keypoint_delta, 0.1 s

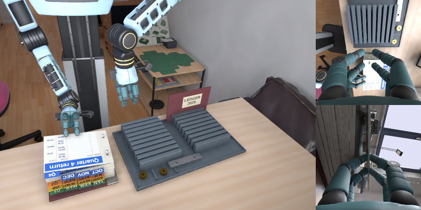R -272 588 598, 34 2 -94, 15 -99 3, 0, tips 18 -6 131, 19 7 131, -19 7 131, -19 -6 130. L -76 460 653, 5 100 2, 40 -1 -92, 15, tips 19 16 131, 19 -15 131, -19 -16 131, -19 16 131. Base. Camera 1438, 4 59 81, 100 -6 0

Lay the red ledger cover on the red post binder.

R500500500500499500500499500t500524485i500463471m500463471r500535473 L578501562499499495495499503t500500500i500500500m500500500r500500500 B500500500
